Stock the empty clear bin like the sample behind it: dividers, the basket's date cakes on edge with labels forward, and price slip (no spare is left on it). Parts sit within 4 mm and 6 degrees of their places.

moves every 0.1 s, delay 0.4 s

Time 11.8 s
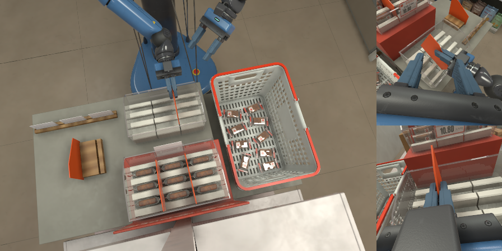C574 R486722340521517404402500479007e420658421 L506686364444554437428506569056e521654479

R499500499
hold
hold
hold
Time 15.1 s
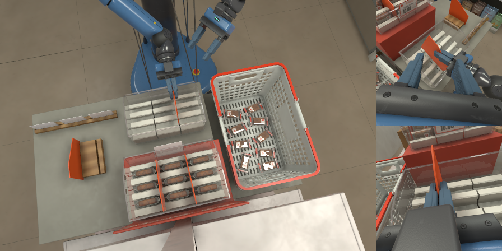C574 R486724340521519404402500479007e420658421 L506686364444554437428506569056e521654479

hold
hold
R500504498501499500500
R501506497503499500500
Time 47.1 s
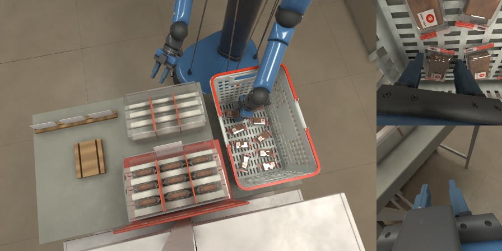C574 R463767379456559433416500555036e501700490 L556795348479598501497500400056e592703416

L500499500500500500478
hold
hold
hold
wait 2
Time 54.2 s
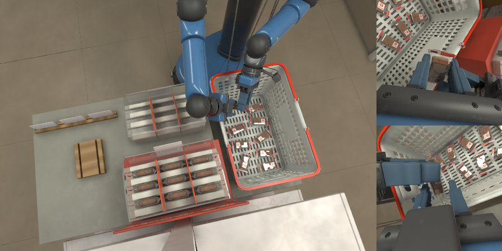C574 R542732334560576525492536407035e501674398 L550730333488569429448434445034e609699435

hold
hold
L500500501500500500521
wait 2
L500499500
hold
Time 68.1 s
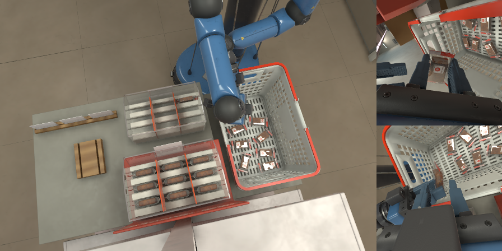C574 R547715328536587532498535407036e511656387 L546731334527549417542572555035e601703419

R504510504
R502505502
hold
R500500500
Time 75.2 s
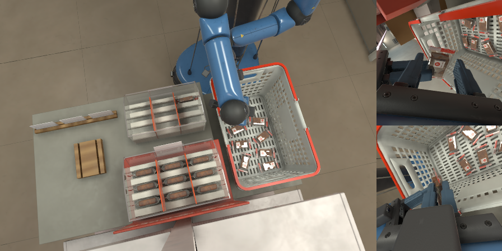C574 R551726331534587535493539408013e515652385 L544729338526549417542572556056e601703419

R466474484490496507500 L501509497507514491500
R462482485488496506500 L502509497507514491500
R458490488486496505500 L502508497507514491500
R457496493485496504500 L502507497507515490500
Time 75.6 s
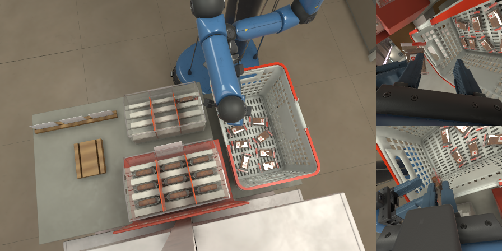C574 R543717326526592529494531405013e513656387 L543729342518554418557562553056e606702420

R456502499485496504500 L503506497507515490500
R455504505486496505500 L503506497507514491500
R456506512489495506500 L504506497507514491500
R458508517491495506500 L505506497507514490500
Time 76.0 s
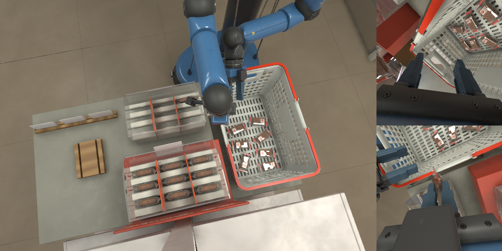C574 R526710320517598511498511401013e507663391 L544733340508561421576547545056e609701423

R460510521493495505500 L505507496506515490500
R461511523495495504500 L505507496506515491500
R464512526496495503500 L506508496507515492500
R466513527497495503500 L507509497507515492500
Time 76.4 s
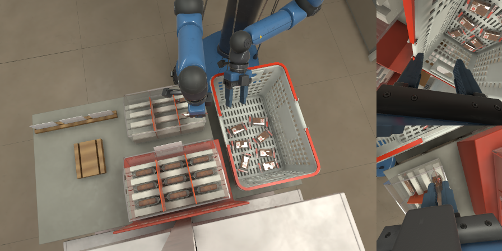C574 R506712323510599492505492400013e499677401 L545736339501569428590531531056e610701427

R470514527498495502500 L507509497506515492500
R474513525498495502500 L507510497506516492500
R479511521498496502500 L508512497506516493500
R483508517 L508513498506516494500
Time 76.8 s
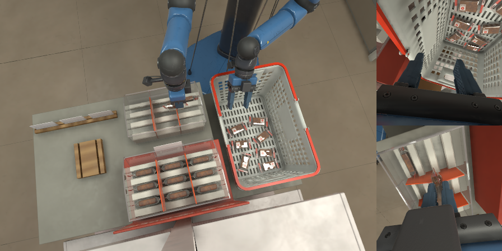C574 R489717333506599485514484402013e493688415 L548740337495576436598516511056e608700430

R490505510500499501500 L508514499506517494500
L509515499506517494500
L509516499505517495500
L508517499505517495500
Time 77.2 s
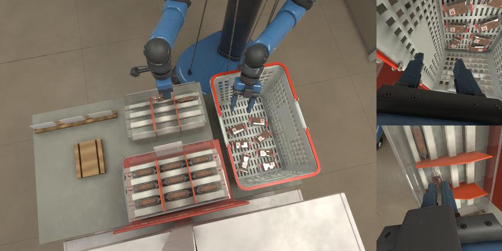C574 R478722343504598482520481404013e490694426 L551745336489583445599505488056e605701432

L508517499505517495500
L509517500505518495500
L509518500504518495500
L509517499504517495500
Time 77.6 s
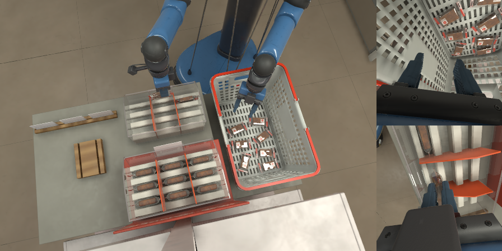C574 R477723345504598482521481404013e489695428 L555752335483588457593500463056e601701432

L509517500505517495500
L509517499505518495500
L509516499504518496500
L509515498504517496500
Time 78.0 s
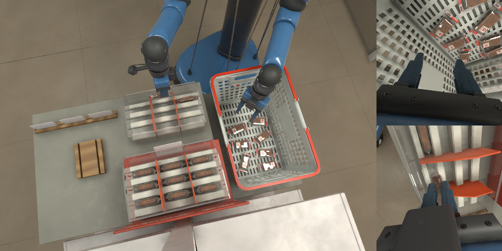C574 R477723345504598482521482404013e489695428 L559761335479593470577497437056e596702429

L508516498505516495500
L507516497505515495500
L504519497503510497500
L500522498502505498500
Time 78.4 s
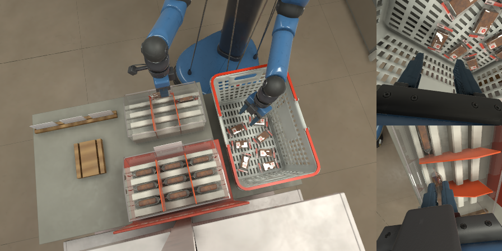C574 R477723345504598482521482404013e489695428 L563768334478596482557498418056e593703422

L498515499
hold
hold
hold
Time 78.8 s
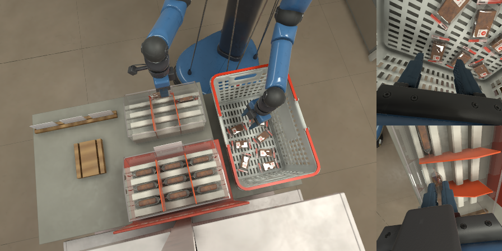C574 R477723345504598482521482404013e489695428 L565777333481598491543500410056e592703415

hold
L500500500
hold
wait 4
R500513500 L498512499
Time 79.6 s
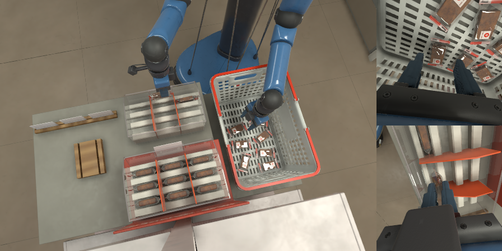C574 R477723345504598482521482404013e489695428 L564778333481598491543500410056e592703414

R500528500 L495524498
R500535500 L493528498
R500536500 L493528497
R500531500 L495524498
R500525501 L496519499
R500518501 L497515499
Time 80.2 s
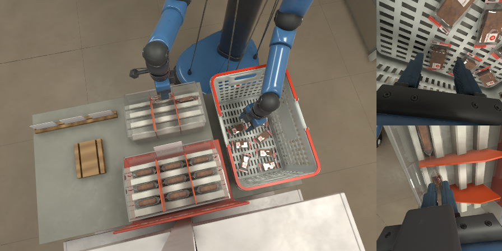C574 R477731345504598482521482404013e489696430 L563785333481598491543500410056e591703412

R500514501 L498511499
R500510501 L499505499
R500508501
R500504500 L500500500
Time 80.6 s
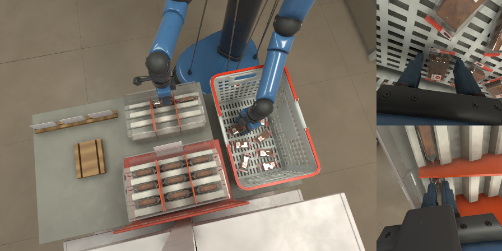C574 R477745345504598482521482404013e490697433 L561795332481598491543500410056e590703407

hold
hold
R500499500500500500510 L500499500500500500479
hold
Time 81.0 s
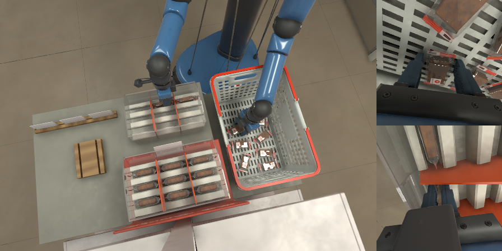C574 R477749345504598482521482404013e490698434 L560797331481598491543500410056e589703405

hold
hold
hold
hold
L500500500500500500497
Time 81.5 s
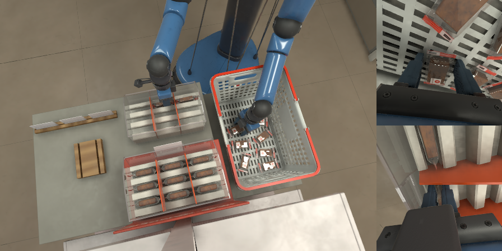C574 R477749345504598482521482404013e490698434 L560797331481598491543500410056e589703405

hold
hold
hold
hold
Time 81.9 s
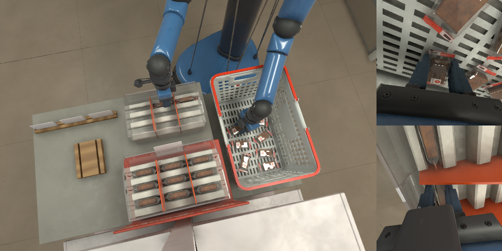C574 R477749345504598482521482404023e490698434 L560797331481598491543500410035e589703405

hold
hold
hold
hold
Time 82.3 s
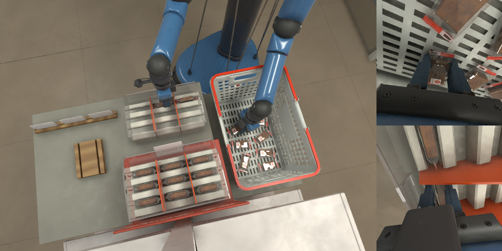C574 R477749345504598482521482404023e490698434 L560797331481598491543500410033e589703405

R500495501 L500485500
R500489503 L500470500499501500500
R499482504 L499464500495505498500
R500476504 L498463500491509495500
R507470500503502498500 L497466500489511494500
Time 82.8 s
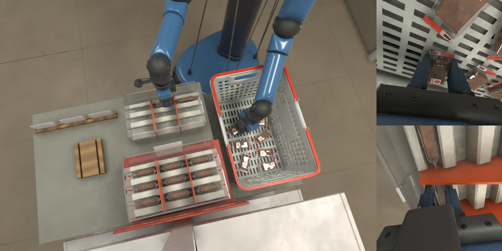C574 R477749345504598482521482404023e490698434 L560797331481598491543500410033e589703406

R516467494506505496513 L496470499488512493500
R524471487508506493500 L496472498487512493500
R531478482508507490500 L496472498487512493500
R533484480508507488500 L496472499488512493500
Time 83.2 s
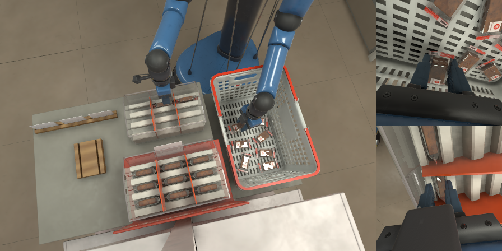C574 R476741346504598482521481404023e490698434 L560783331484598485536492407033e591703413

R534487480508506488500 L495472499488512494500
R534489480508506488500 L495472499488512494500
R536490480508506488500 L495472500488512493500
R537489481509506490500 L495472499488512493500
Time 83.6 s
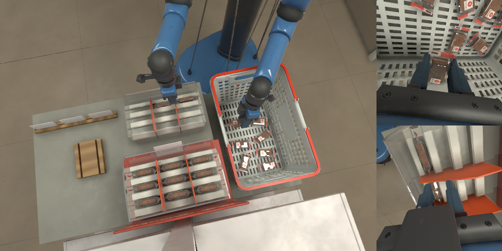C574 R486729342512599491511490401034e490693423 L558770331491595469517471406033e595703421

R539487484510505491500 L495472499488512493500
R539486488511505491500 L494472499487511493500
R538486492512505492500 L494472500487511493500
R535486496511506492500 L494471501488512494500
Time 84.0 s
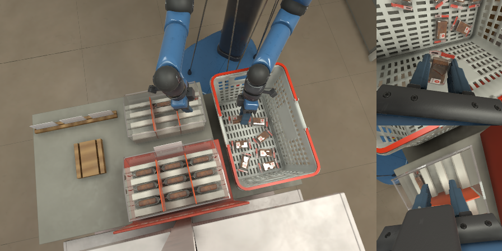C574 R504724332532595504500504400036e492682406 L556756330494588452493452413033e600702428

R532488499510506492500 L494472501488512494500
R526494500509505492500 L494473501488511493500
R522500501506504493500 L494475501489510494500
R517508504503502496500 L495479500491509495500
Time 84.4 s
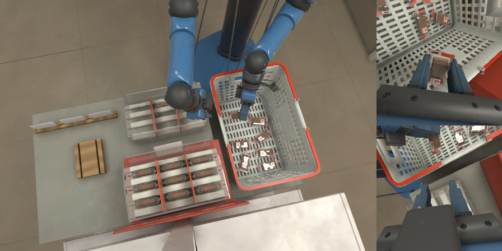C574 R521718327544588517493522403036e496672396 L553743330493578437472438426033e604701432

R512513505 L496484500493507496500
R506510503 L498491500
R502503501
hold
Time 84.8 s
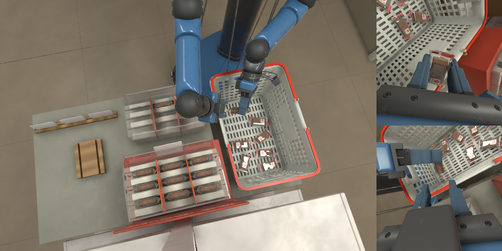C574 R532716327553581524490534407036e498668393 L551733330489568428457431442033e608700434

R500500500
hold
L500499501
hold
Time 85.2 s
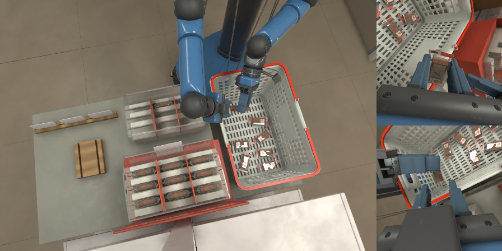C574 R535719329554580524490535407036e500669394 L550728330487564424451429449033e609699435

hold
L500500500
hold
R502503501500500499500
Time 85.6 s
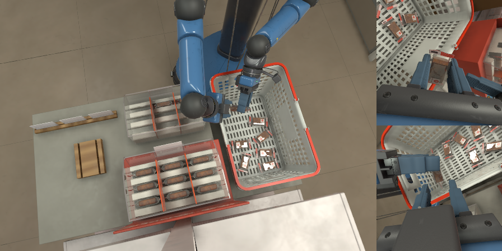C574 R535720329554580524490535407036e500669394 L550728330487564424451429449033e609699435

R507510503501501497500
R510516505502501496500
R511516505502501497500
R510514504
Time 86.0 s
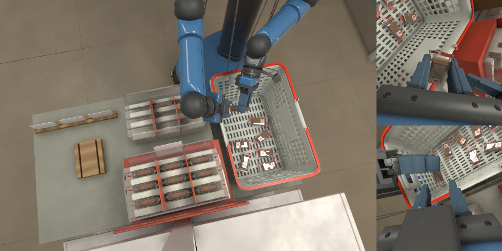C574 R535720329555580524490535407036e500669394 L550728330487564424451429449033e609699435

R509512504500500499500
R506508503
R503503502
hold
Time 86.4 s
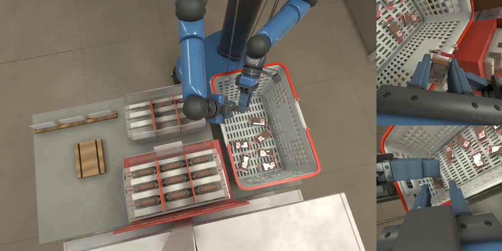C574 R539726331558577525490538408036e500670395 L550728330487564424451429449033e609699435

R500500500
R500500500500500500476
hold
hold
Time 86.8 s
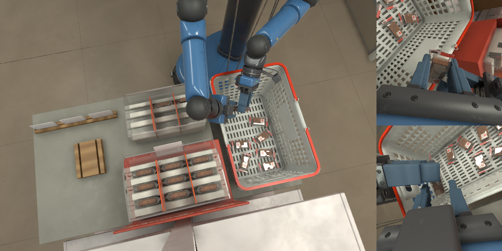C574 R541729332559577525491538408036e501670395 L550728330487564424451429449033e609699435

hold
hold
hold
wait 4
L500499500499500500523
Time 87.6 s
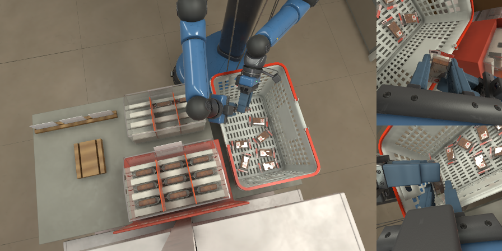C574 R541729332559577525491538408016e501671395 L550728330487564424451429449033e609699435

hold
hold
hold
hold
hold
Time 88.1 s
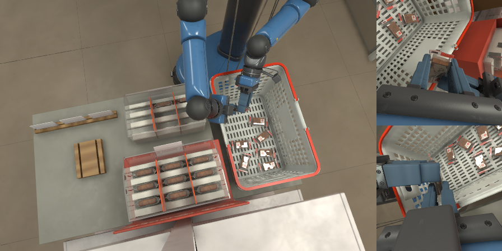C574 R541729332559577525491538408013e501671395 L550728330487564424451429449033e609699435

L500500501
L502492510
R500499500 L504482522
R492492498497500502500 L506481525502499500500
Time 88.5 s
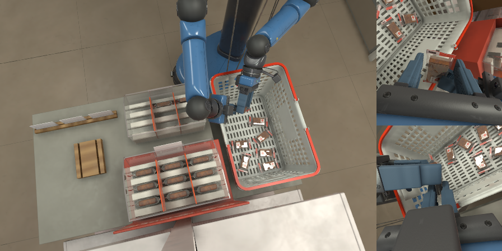C574 R541729332559577525491538408013e501670395 L550728330487563424451429449056e609699435

R481482495492499504500 L508487520505497501500
R471475493488498506500 L509501507509494503500
R464471492486497507500 L508517494512492504500
R460471491485498507500 L508527485514491504500
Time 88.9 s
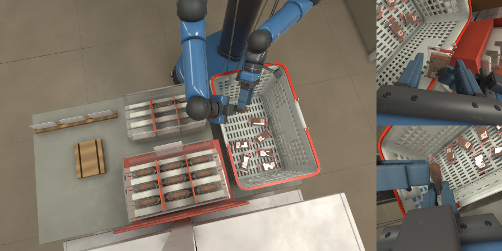C574 R541729332559577525491538408013e501670395 L551724335487563424451429450056e613698437

R458473491484498507500 L508530481514491505500
R456478493484498508500 L509531480514491505500
R454484496485497508500 L510531480515491505500
R451492499487496509500 L511531481514491506500
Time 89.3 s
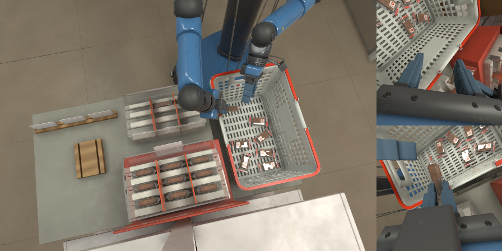C574 R528717328550586511491518402013e496677402 L555726338491574433460436435056e609699436

R448499503490496510500 L512531481514491506500
R447505506492496510500 L512530482514491505500
R449511509495495510500 L511528484514491505500
R450514511497495510500 L511527486515491505500
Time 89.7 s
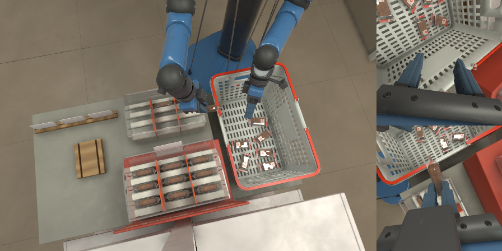C574 R510709325542591493493495400013e492681405 L558739330492585448473448419056e600702430

R451516513498495510500 L511525486514492506500
R451516514499494510500 L511525487514492506500
R451515514500495510500 L510525488514492505500
R453514514499496510500 L509525488513492505500
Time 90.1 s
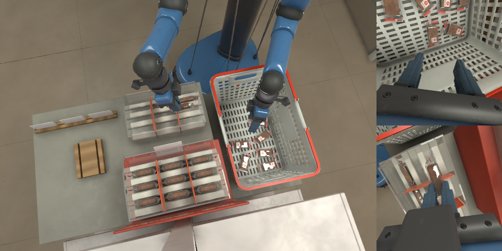C574 R484712328527595483503482402013e484685412 L564754321489594468491467406056e592703415

R456512513499496509500 L507527489513492505500
R463509511499496508500 L503527492509495503500
R471508509499497507500 L499525496504498501500
R482505506500498504500 L498517499
